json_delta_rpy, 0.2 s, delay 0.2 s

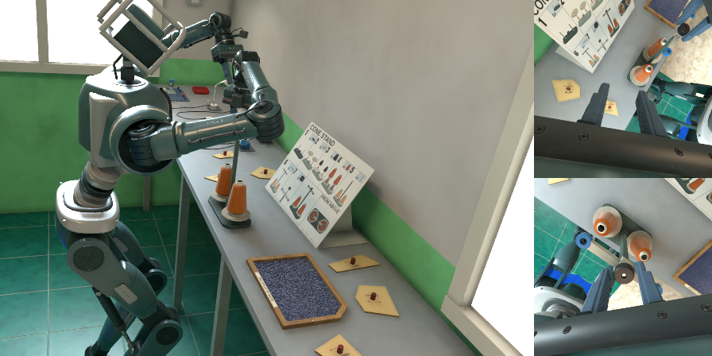R 366 -38 306, 0 0 -100, 73 -68 -1, 34. L 419 191 393, 18 -54 -82, -94 -34 2, 38. Base. Camera -185 -1490 861, 38 82 -42, 92 -36 13

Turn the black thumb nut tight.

{"right": {"rotation": {"roll": 0.0, "pitch": 0.0, "yaw": -0.2}, "grip": 0.00}}
